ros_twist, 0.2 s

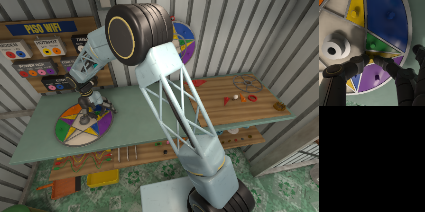R 620 441 34, 2 0 -100, 38 -92 1, 7, tips 0 -17 175, 30 94 176, 0 13 178, -30 94 176. Base. Camera 17 189 724, 65 -13 -75, -19 -98 0

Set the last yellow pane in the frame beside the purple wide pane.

twist: {linear: {x: 0.001, y: 0.000, z: 0.005}, angular: {x: 0.00, y: 0.00, z: 0.00}}
gripper: {position: 0.008}
thumb: {thumb_x: 0.000, thumb_y: -0.013, thumb_z: 0.003}
index: {index_x: 0.000, index_y: 0.000, index_z: 0.000}
middle: {middle_x: 0.000, middle_y: 0.018, middle_z: 0.005}
ring: {ring_x: 0.000, ring_y: 0.000, ring_z: 0.000}
cmd_vel: {linear: {x: 0.000, y: 0.000}, angular: {z: 0.00}}
